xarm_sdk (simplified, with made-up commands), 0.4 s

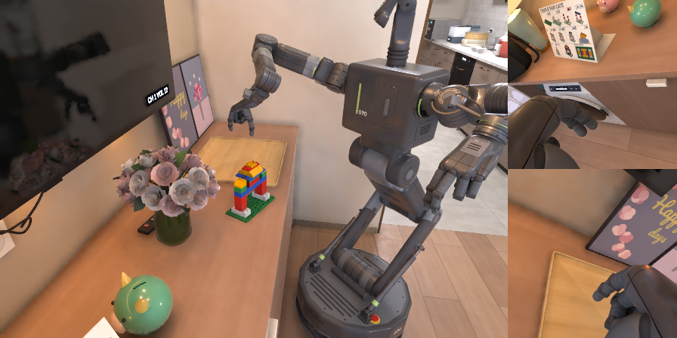R 420 -311 254, 0 1 -100, 43 -90 0, 54, tips 17 0 125, 15 94 125, 6 43 74, -10 41 65, -21 40 58. L 359 418 327, 0 -1 -100, -100 0 0, 77, tips 15 0 124, 24 -93 126, 6 -93 125, -10 -40 66, -21 -39 60. Base. Camera 983 671 692, -47 -75 -47, -84 54 0
right.set_servo_cartesian([419.7, -311.1, 254.3, -179.8, -0.4, 25.2])
right.set_gripper_position(477)
right.move_thumb(16.5, -0.1, 124.7)
right.move_index(15.4, 93.9, 125.5)
right.move_middle(6.3, 43.5, 73.9)
right.move_ring(-10.1, 41.0, 64.7)
right.move_little(-21.5, 39.9, 58.4)
left.set_servo_cartesian([359.1, 418.4, 327.0, -179.9, -0.3, -89.9])
left.set_gripper_position(686)
left.move_thumb(15.1, -0.4, 124.4)
left.move_index(24.0, -92.6, 125.6)
left.move_middle(6.4, -93.1, 125.4)
left.move_ring(-9.9, -40.1, 66.1)
left.move_little(-21.5, -39.5, 59.6)
base.move(0.0, 0.0, 0.0)

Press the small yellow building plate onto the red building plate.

right.set_servo_cartesian([416.1, -323.4, 256.3, -180.0, -0.2, 25.1])
right.set_gripper_position(482)
right.move_thumb(15.5, -0.7, 124.6)
right.move_index(15.5, 93.9, 125.5)
right.move_middle(6.3, 43.2, 73.8)
right.move_ring(-10.1, 39.9, 65.9)
right.move_little(-21.5, 38.9, 59.3)
left.set_servo_cartesian([359.2, 419.0, 326.7, -179.9, -0.3, -89.9])
left.set_gripper_position(684)
left.move_thumb(15.2, 0.0, 124.5)
left.move_index(24.2, -93.2, 125.6)
left.move_middle(6.4, -93.3, 125.4)
left.move_ring(-9.9, -40.2, 65.4)
left.move_little(-21.0, -39.5, 59.3)
base.move(0.0, 0.1, 0.0)
